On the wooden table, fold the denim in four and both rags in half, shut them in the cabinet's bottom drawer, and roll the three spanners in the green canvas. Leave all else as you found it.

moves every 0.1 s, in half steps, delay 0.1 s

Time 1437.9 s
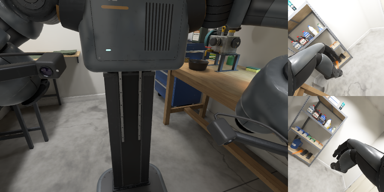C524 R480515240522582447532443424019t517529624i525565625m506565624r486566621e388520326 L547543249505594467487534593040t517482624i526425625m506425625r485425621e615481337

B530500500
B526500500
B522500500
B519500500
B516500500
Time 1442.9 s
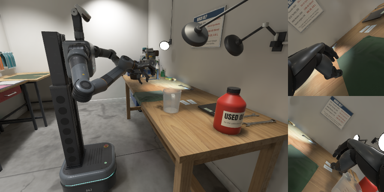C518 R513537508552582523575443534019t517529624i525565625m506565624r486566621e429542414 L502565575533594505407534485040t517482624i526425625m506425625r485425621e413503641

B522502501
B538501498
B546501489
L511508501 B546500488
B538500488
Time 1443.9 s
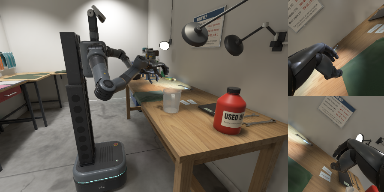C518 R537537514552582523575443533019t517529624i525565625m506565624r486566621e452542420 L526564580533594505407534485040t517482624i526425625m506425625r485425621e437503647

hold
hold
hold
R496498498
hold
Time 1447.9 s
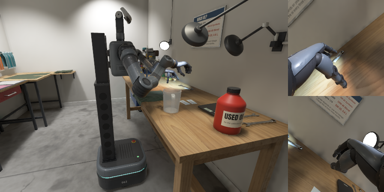C518 R583537527552582523575443534019t517529624i525565625m506565624r486566621e500542432 L575565596531595505407531483067t517512622i528401626m506457575r487460567e484503659

L532508529498494508500
L534510530499494506500t500492495i500505494
L534510530497496505500t500490488i499509487e514490494
L532508529496496507500t500488485i499512485e514488494
L532508529498496508500t500490488i499510489
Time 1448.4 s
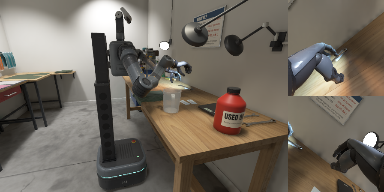C518 R583537527552582523575443534019t517529624i525565625m506565624r486566621e500542432 L584568604524597505406525478041t517493620i527415620m506457575r487460567e487501657

L532508529498496508500t500497499i500501500
L532510529499494506500t501492499i500507497m500500498r500500498
L534508530499494506500t500498498i500502498m500499500r500500499
L534508530498496508500t500499497i500501497
L532510529498496508500t500501498i500499500m500500501r500500501
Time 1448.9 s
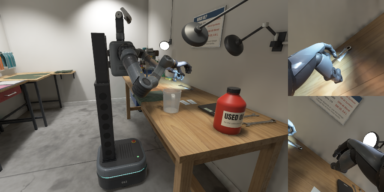C518 R583537527552582523575443534019t517529624i525565625m506565624r486566621e500542432 L594571613516599504405517473023t518481609i526427609m506456574r487460566e492501654

L532512529499494506500t500497499i500505499r500499500
L533514528499496506500t501489497i499512496m500500497r500500498
L533514528497496505500t500498500i500502500m500500501r500499500
L533516528497494505500t499502500i500496501m500500501r500500501e525500481
L533516528497494505500t499505501
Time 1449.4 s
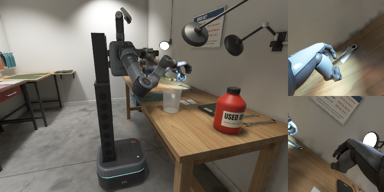C518 R583537527552582523575443534019t517529624i525565625m506565624r486566621e500542432 L602574620510599503405510470014t518475606i526434606m506456573r487460565e496502651

L531514527499496506500
L531514527498496508500
L533514528496496507500
L532516529497496505500
L530514526499496506500
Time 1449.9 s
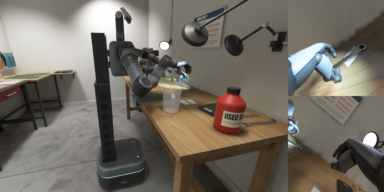C518 R583537527552582523575443534019t517529624i525565625m506565624r486566621e500542432 L611579627503600500406503465022t517480607i526427609m506456575r487459567e504503645

L519508516
L506502505500498500500
hold
hold
hold
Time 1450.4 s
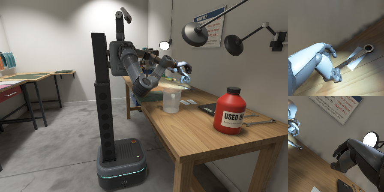C518 R583537527552582523575443534019t517529624i525565625m506565624r486566621e500542432 L615581631500600500407500463022t517480607i526427609m506456575r487459567e507505641

L500512500
L502524501
L501528503
L499528502
L499528502
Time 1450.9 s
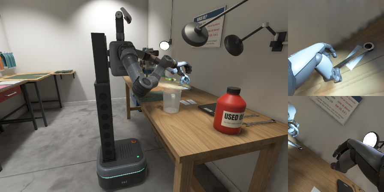C518 R583537527552582523575443534019t517529624i525565625m506565624r486566621e500542432 L615586632500600500407500463022t517480607i526427609m506456575r487459567e508508639

L501526503
L499516502
hold
hold
hold
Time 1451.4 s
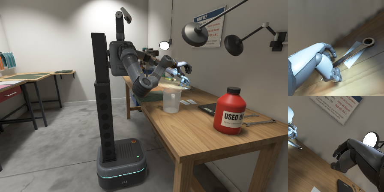C518 R583537527552582523575443534019t517529624i525565625m506565624r486566621e500542432 L615590632500600500407500463022t517480607i526427609m506456575r487459567e508510638

hold
L502502501
L502504501
L500506500
L499506497
L501506498
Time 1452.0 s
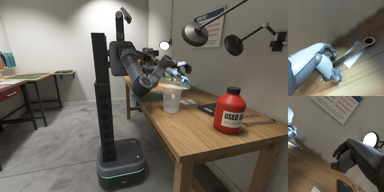C518 R583537527552582523575443534019t517529624i525565625m506565624r486566621e500542432 L615591632500600500407500463022t517480607i526427609m506456575r487459567e508511638

L500506500
L500508500
L500508500
L500506500e504496497
L500506500
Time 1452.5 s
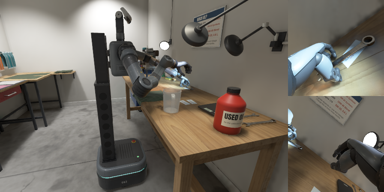C518 R583537527552582523575443534019t517529624i525565625m506565624r486566621e500542432 L616593632500600500407500463022t517480607i526427609m506456575r487459567e508512637

L500504500
L500506500
L500506500502500501500i500500501
L500500500500500500500
Lt500501501
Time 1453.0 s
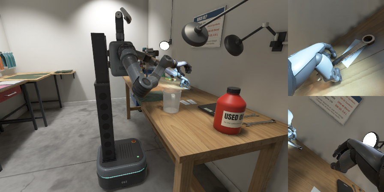C518 R583537527552582523575443534019t517529624i525565625m506565624r486566621e500542432 L616593632500600500407500463022t517480607i526427608m506456575r487459567e509512636

hold
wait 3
Lt501497500i500503500
L498502499502500501500t500495500i499505500
hold
Li500505500
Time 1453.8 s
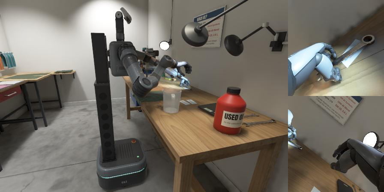C518 R583537527552582523575443534019t517529624i525565625m506565624r486566621e500542432 L616593632500600500407500463018t517478608i526431609m506456575r487459567e509512637

Lt500498500i499505500
Lt500498500
Lt500498500i500499500
Lt500497500i500498500
Lt500496500
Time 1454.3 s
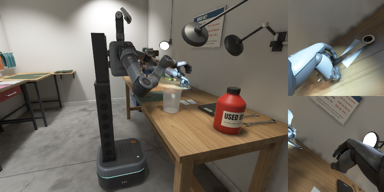C518 R583537527552582523575443534019t517529624i525565625m506565624r486566621e500542432 L615593632500600501407500463012t517474607i526434609m506456575r487459567e509512637

Lt500496500
L501502503t500496500
hold
L500502500t500501500i500501500
Lt501498498i500505498m500500498r500500498
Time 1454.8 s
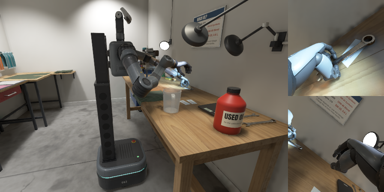C518 R583537527552582523575443534019t517529624i525565625m506565624r486566621e500542432 L616593632500600501407500463008t517470607i526434609m506456575r487459567e509512637

Lt501494497i499509496m500500497r500500497
L500502500t501492497i499510496
L500502500t501492497m500500497r500500497
Lt501492498m500500497r500500497
Lt501491497m500500497
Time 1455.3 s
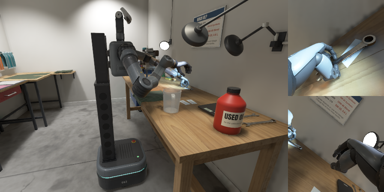C518 R583537527552582523575443534019t517529624i525565625m506565624r486566621e500542432 L616594632500600501407500463005t518468606i525438607m506456571r487459563e509512636

Li499508497m500500497r500500497
Lm500500497
hold
Lm500500497r500499497
hold
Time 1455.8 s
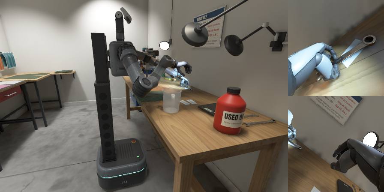C518 R583537527552582523575443534019t517529624i525565625m506565624r486566621e500542432 L616594632500600501407500463005t517468606i525437608m506456567r487459560e509512636

hold
L500496500m500499498r500499499
L500490500
L500486500
L500482500t502493498i500507498
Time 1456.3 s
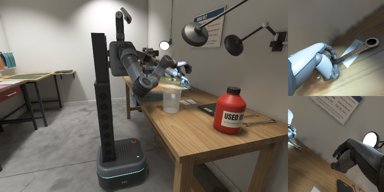C518 R583537527552582523575443534019t517529624i525565625m506565624r486566621e500542432 L616593632500600501407500463005t516468607i525438608m506455564r487458557e509511637

L500482500t502496499i500504499m500500501r500500501
L500482500t502498499i500503499m500501503r500501502
L500482500m500501504r500501503
L500484500
L500490500t501496499i500504499m500500503r500500503
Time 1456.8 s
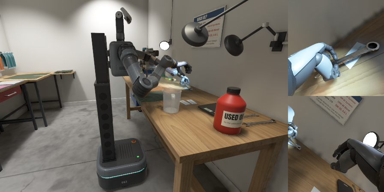C518 R583537527552582523575443534019t517529624i525565625m506565624r486566621e500542432 L616588632500600501407500463005t517468607i525438609m506456567r487459559e508509638

hold
hold
Li500504498m500500501
hold
L496492498
L495486497
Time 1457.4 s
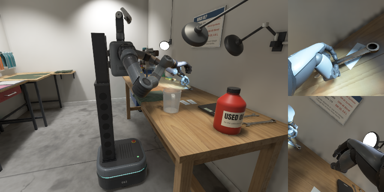C518 R583537527552582523575443534019t517529624i525565625m506565624r486566621e500542432 L615587632500600501407500463005t517468608i525438610m506456570r487458562e508508639

L494482499
L494484499
L494484499t501495498i500505497m500500499
L495484497
L494484499t501494498i500506497r500500499
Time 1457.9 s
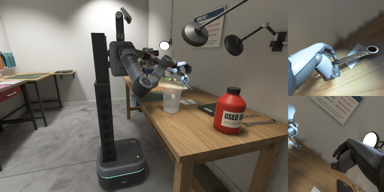C518 R583537527552582523575443534019t517529624i525565625m506565624r486566621e500542432 L614584631500600501407500463005t517468608i525438609m506456569r487458562e507506641

L494486499
L496492500t501493497i499507496m500500498r500500498
hold
Lt501491496i499509495m500500498r500500498
L500498500
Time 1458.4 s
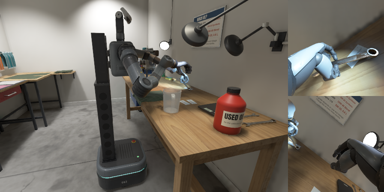C518 R583537527552582523575443534019t517529624i525565625m506565624r486566621e500542432 L613581631500600501407500463005t517468608i525438609m506456567r487458560e506505643

L500500500
L499506502t502489495i499510494m500499498r500499499
L497512505
L496516507
L498516508t503489495i499511494m500500498r500499498
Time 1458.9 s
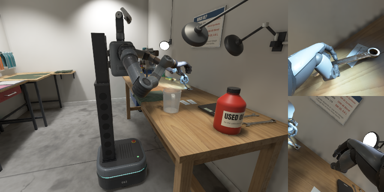C518 R583537527552582523575443534019t517529624i525565625m506565624r486566621e500542432 L613583632500600501407500463005t516468608i525438609m506455565r487458558e506506642

L498516508
L498516508
L496516507e501504498
L496516507e501502498
L498516508
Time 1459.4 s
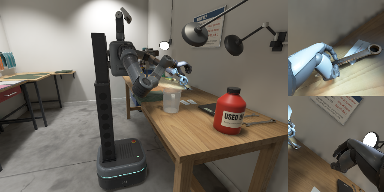C518 R583537527552582523575443534019t517529624i525565625m506565624r486566621e500542432 L612589635500600500407500463005t516468608i525439609m506455563r486457556e506508642

L498516508
L497508505
hold
L500498500
hold
hold
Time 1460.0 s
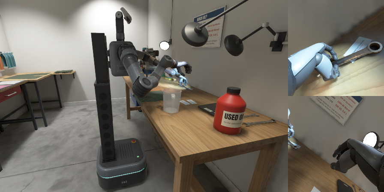C518 R583537527552582523575443534019t517529624i525565625m506565624r486566621e500542432 L612591636500600500407500463005t516468608i525439609m506455563r486457556e506509641

L500500500
L500502500
L498504499
L499504497
L501504498
L500504500
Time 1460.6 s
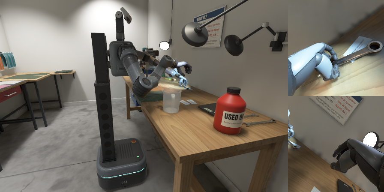C518 R583537527552582523575443534019t517529624i525565625m506565624r486566621e500542432 L612592636500600500407500463004t516468608i525439609m506455563r486457556e506510641

L497504501
L497506501
L500498500
hold
hold
